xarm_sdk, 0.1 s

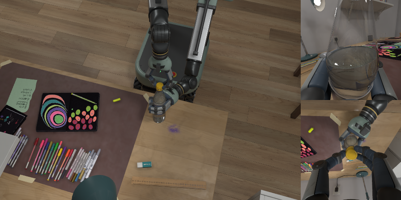R 746 73 218, 24 8 -97, -9 99 7, 20, tips 0 -20 144, 12 15 145, -12 19 146. L 817 57 116, 84 -52 15, -49 -85 -19, 0, tips 0 2 140, 12 -3 142, -12 -3 142. Camera 1414 217 1293, -47 -13 -87, -28 96 1
right.set_servo_cartesian([745.8, 73.2, 217.9, 176.1, 14.1, -176.1])
right.set_gripper_position(133)
right.move_thumb(0.0, -19.6, 144.1)
right.move_index(11.5, 15.2, 145.5)
right.move_middle(-11.5, 19.1, 146.3)
left.set_servo_cartesian([816.9, 56.7, 116.3, -52.1, -75.8, -159.0])
left.set_gripper_position(0)
left.move_thumb(0.0, 2.4, 140.1)
left.move_index(11.5, -3.1, 142.2)
left.move_middle(-11.5, -2.9, 142.2)

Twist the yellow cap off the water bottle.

right.set_servo_cartesian([746.6, 71.5, 217.2, 184.8, 13.5, -141.4])
right.set_gripper_position(33)
right.move_thumb(0.0, 13.7, 125.6)
right.move_index(11.5, -10.4, 133.1)
right.move_middle(-11.5, -10.7, 132.6)
left.set_servo_cartesian([816.4, 56.0, 111.7, -50.3, -75.3, -160.6])
left.move_thumb(0.0, -10.8, 132.9)
left.move_index(11.5, 10.8, 135.2)
left.move_middle(-11.5, 10.5, 135.8)
